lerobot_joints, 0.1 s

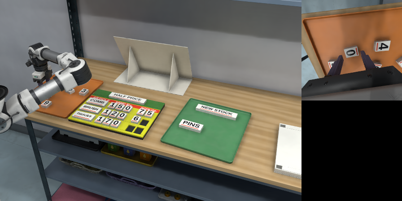R joints 13 106 -87 115 -75 86 -26, 543 318 933, 1 1 -100, 79 61 1, 54. Torso joints 592. Base. Camera 103 -1171 1801, 51 67 -55, 79 -61 -1
{"j1.pos": 12.9, "j2.pos": 105.7, "j3.pos": -86.8, "j4.pos": 115.3, "j5.pos": -75.0, "j6.pos": 85.7, "j7.pos": -25.5, "grip.pos": 49, "t1.pos": 592.0, "forward.pos": 0.0, "left.pos": 0.0, "turn_left.pos": 0.0}

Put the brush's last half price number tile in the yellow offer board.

{"j1.pos": 12.7, "j2.pos": 105.1, "j3.pos": -87.9, "j4.pos": 115.8, "j5.pos": -76.0, "j6.pos": 84.9, "j7.pos": -25.1, "grip.pos": 49, "t1.pos": 592.0, "forward.pos": 0.0, "left.pos": 0.0, "turn_left.pos": 0.0}
